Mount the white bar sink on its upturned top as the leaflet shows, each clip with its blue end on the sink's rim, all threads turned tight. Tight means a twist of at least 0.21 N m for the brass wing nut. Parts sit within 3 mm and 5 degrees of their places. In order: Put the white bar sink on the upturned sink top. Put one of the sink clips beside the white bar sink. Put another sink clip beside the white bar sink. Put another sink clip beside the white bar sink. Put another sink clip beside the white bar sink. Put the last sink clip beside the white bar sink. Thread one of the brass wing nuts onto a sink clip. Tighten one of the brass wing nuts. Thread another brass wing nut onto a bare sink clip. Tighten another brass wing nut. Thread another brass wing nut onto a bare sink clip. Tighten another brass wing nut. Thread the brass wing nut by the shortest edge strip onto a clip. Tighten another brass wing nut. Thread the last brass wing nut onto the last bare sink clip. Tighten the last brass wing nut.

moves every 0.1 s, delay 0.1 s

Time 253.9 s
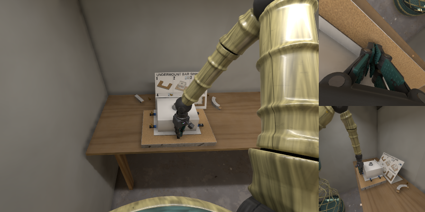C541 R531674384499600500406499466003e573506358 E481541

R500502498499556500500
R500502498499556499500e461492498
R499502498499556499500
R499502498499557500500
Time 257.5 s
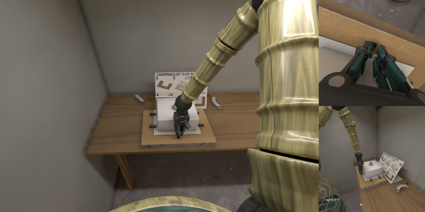C541 R531670384499600500402499480017e573503356 E481541

R500499500500445500500e537518501
R500500499500446500500
R499500499500446500500e528517500
R499500500500447500500
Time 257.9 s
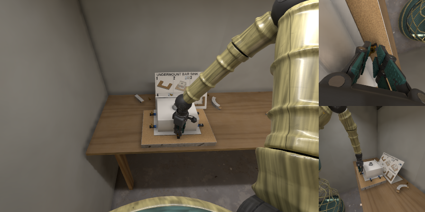C541 R531670384500600499450499413017e590511357 E481541

R500500500500448500500e522514500
R500500500500448500500
R499500499500449500500e517512500
R499500499500449500500
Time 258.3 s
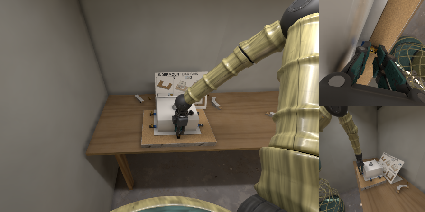C541 R531670384500600499528499404017e599517356 E481541

R500500500500449500500e513510499
R500499500500449500500
R499499500500449501500e511509499
R499500499500449500500e512508499
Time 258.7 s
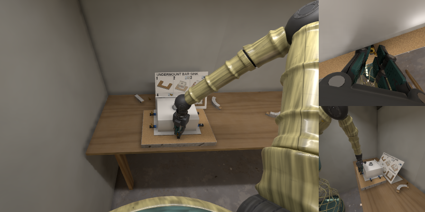C541 R531670384501600499587499451017e605522356 E481541

R500500499500449500500
R500500500500448500500e508507499
R499500500500448500500
R499504499500461500500e504507502
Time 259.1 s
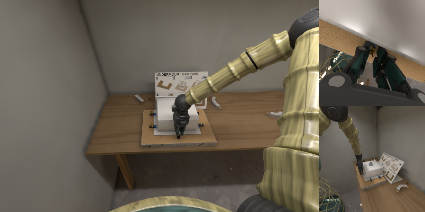C541 R531670384500600500596500527017e609525356 E481541

R499509500500481500500e500508504
R500511500e497507505
Re497504503
hold
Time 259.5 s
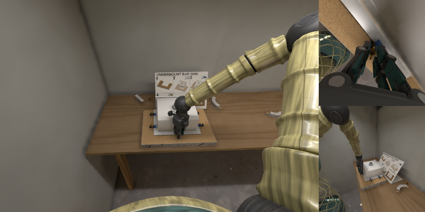C541 R531674384500600500580500559017e609528357 E481541

hold
R499499500500500500483
hold
R500500500
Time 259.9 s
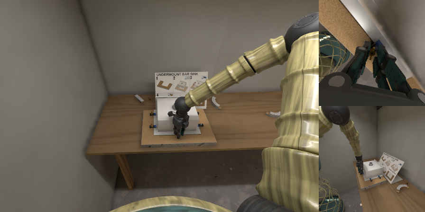C541 R531674384500600500581500559015e609528358 E481541

hold
R500500499500504500500
R500500499500522500500e499498500
R500500499500541500500
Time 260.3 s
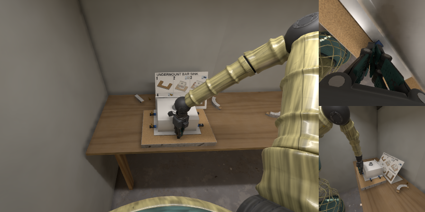C541 R531674384500600500582500557003e609528357 E481541

R500500499500550500500e496496500
R500500499500552500500
R500500499500551500500e494495501
R500500499500551500500e494495501
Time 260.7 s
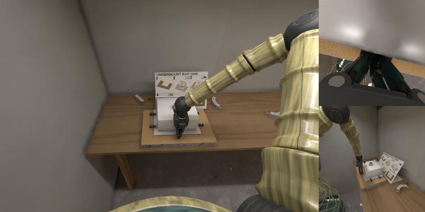C541 R531674384500600499600500492003e607526357 E481541

R500500499500551499500e492494501
R500500499500551499500
R500500499500552500500e492492500
R499500499500552500500
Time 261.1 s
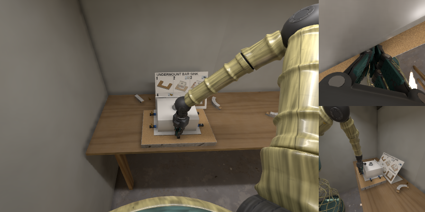C541 R531674384500600499566499424003e604523358 E481541

R499500499500551500500e489492501
R499500499499551500500
R499500499499551500500e487491501
R499500499500551500500e485489501
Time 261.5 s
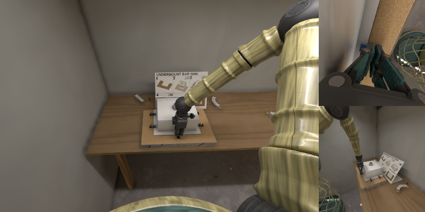C541 R531674384500600499493499400003e599520358 E481541

R499500499500551500500
R499500499500552500500e480488500
R499500499500553500500
R499500499500553500500e474486500
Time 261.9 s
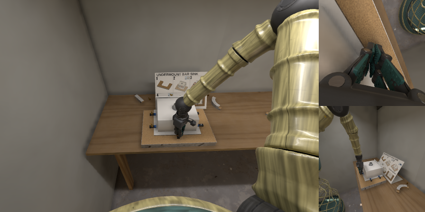C541 R531674384499600500425499434003e591515358 E481541

R499500499500554500500
R499500499500555500500
R499500499500557500500e461484499
R499500499499558500500
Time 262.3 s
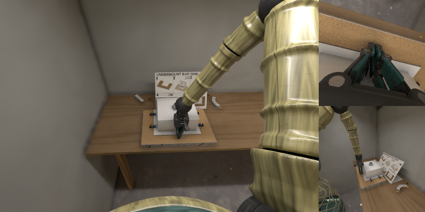C541 R531674384499600500401499510003e577508358 E481541

R500500499499559500500
R500500499500559500500
R500500499500559499500e459491497
R500500499499559499500
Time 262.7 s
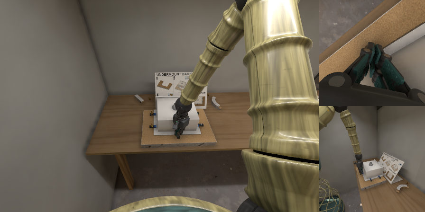C541 R531674384499600501446499584003e559502357 E481541

R500500499500559500500
R500500499500559500500
R500500499500559499500
R500500499500558500500
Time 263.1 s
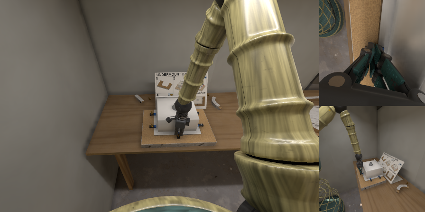C541 R531674384500600501532500595003e546500356 E481541

R500500499499543500500e487500498
R500500499499519500500
hold
R500500498500500499500
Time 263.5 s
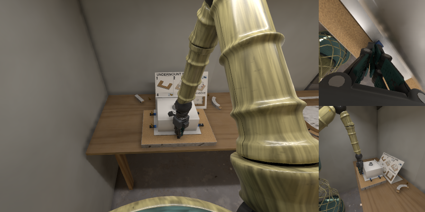C541 R531674384500600500581500559003e540499355 E481541

hold
R500500499499499500511
R500500499499499500500
hold
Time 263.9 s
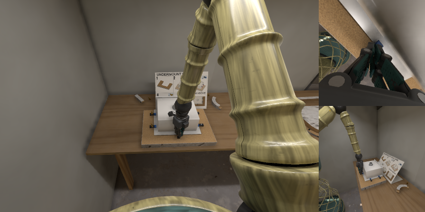C541 R532674384500600501581499559003e539499355 E481541

R499500499
hold
R500495500
R500488500
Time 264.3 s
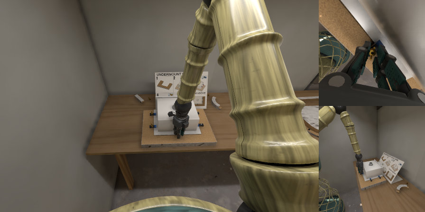C541 R532674383501600500581500559017e539499355 E481541

R499487500500485500500
R499493499500460500500
R500499500500445500500
R501501500500442500500
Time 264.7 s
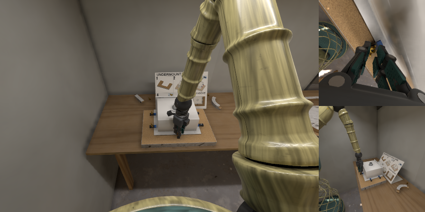C541 R531670384500600500561499579017e542496353 E481541

R500500500500442500500
R499499499500441500500e532504504
R499500499500441500500
R501500500500442500500e539509505
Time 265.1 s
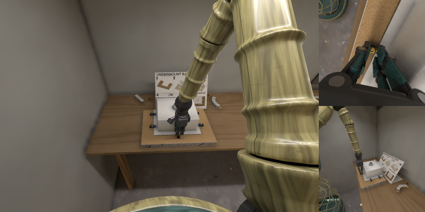C541 R531670384500600500476500597017e553497354 E481541

R500500501500442500500
R500500500500441500500e547514503
R500500499500442500500e549518503
R500500499500444500500
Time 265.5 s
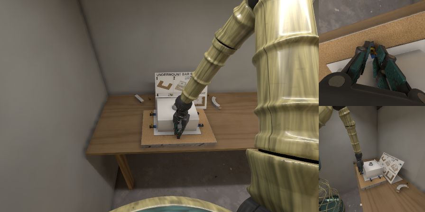C541 R531670383500600500409500542017e571502356 E481541

R500500500500445500500e539518501
R499500500500446500500
R499499500500447500500e532518500
R499499499500448500500
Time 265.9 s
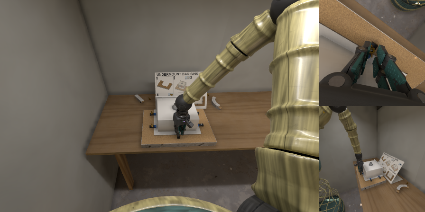C541 R531670383500600500408499460017e588510356 E481541

R500500499500448500500e523515500
R500500499500449500500
R500500500500449500500e517513500
R499500500500449500500
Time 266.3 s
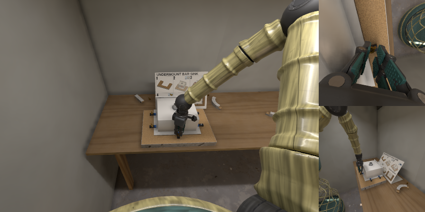C541 R531670383500600499464499407017e599516356 E481541

R499500499500449500500e514511500
R500500499500449500500
R500500499500449500500e512510499
R499499500500449500500
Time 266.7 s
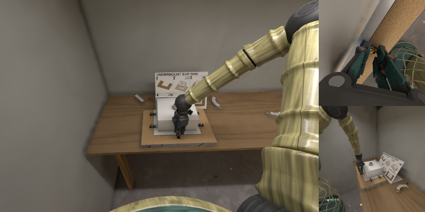C541 R532670383500600499540499408017e605521356 E481541

R500500500500449500500e510508499
R499500500500448500500
R500500499500448500500e508507500
R500500499500449500500
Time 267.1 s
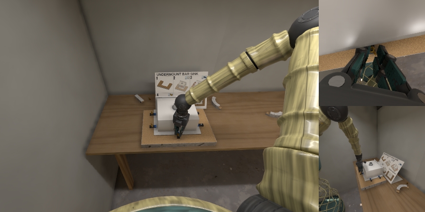C541 R531670383501600499593499463017e608524356 E481541

R500500500500449500500e508507499
R499499500500449500500
R499501499500455500500e506506500
R500508499500475500500
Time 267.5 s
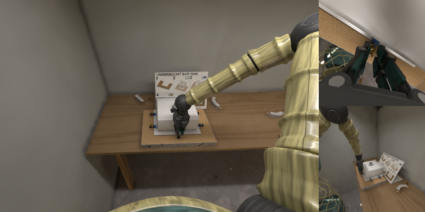C541 R531670383501600500592499539017e611527355 E481541

R500512500500493500500
R499508500
hold
hold
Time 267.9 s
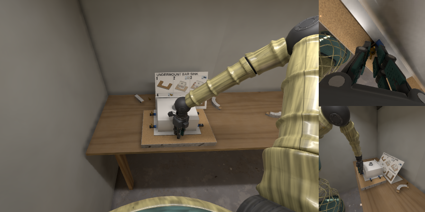C541 R531674383501600500581500559017e611530357 E481541

hold
hold
hold
R500500500
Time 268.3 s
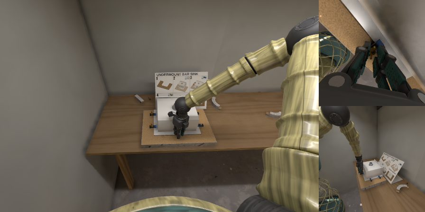C541 R531674383501600500581500559017e611530357 E481541

R500500500
R500500500
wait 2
R500500500500499500483
hold
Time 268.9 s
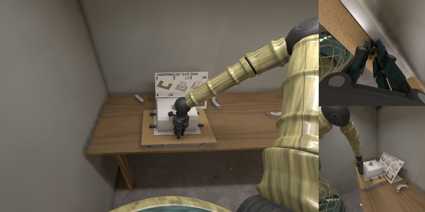C541 R532674383501600500581500559017e611530357 E481541

hold
hold
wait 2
R500499500500507500500
R500499500500526500500e500498499
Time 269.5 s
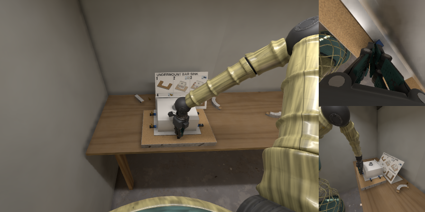C541 R532674383500600500581500559003e611530357 E481541

R500499500500544500500
R500499500500551500500e495496500
R500499500500552499500e496496501
R500499500500552499500
